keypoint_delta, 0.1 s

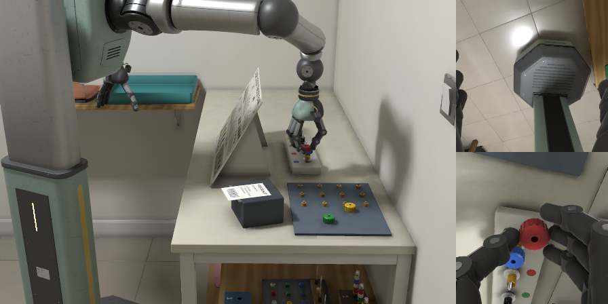R 230 614 1587, 0 100 0, -97 0 -25, 26, tips 0 -21 145, 23 16 146, 0 23 147, -23 17 146. L -408 609 2006, 0 100 0, 90 0 -44, 126, tips 0 76 145, 23 -74 147, 0 -74 147, -23 -74 147. Base. Camera 721, 0 37 93, 100 1 0

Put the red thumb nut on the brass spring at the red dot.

R501498507483501501515501499t500503499i500500500m500495499r500500500 L500500500 B500500500
